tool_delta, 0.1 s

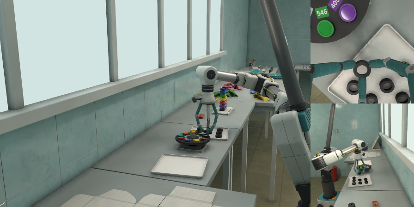R 254 498 1633, 0 100 0, 5 0 100, 27, tips 0 -20 198, 17 10 199, -17 10 199. Base. Camera 1361, 0 21 98, 100 2 0

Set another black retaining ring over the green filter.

R518451466500499540485t500515495i480488493m519488493 B500500500
